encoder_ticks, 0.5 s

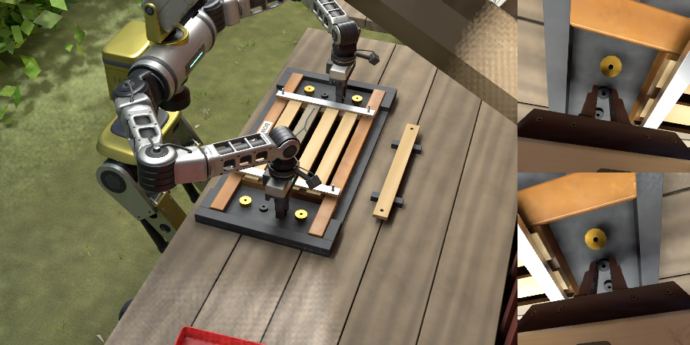R joints 101 55 -103 103 -84 85 -133, 445 -259 876, 0 0 -100, -1 -100 0, 21. L joints 97 53 -97 103 94 -87 49, 446 244 875, 0 0 -100, 0 -100 0, 21. Torso joints 322. Base. Camera 864 -1477 2130, -27 70 -66, 93 36 -1
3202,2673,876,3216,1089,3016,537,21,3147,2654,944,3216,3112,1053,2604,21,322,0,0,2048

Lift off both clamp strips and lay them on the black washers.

3203,2673,876,3216,1089,3017,537,42,3149,2655,946,3216,3114,1050,2604,42,322,0,0,2048
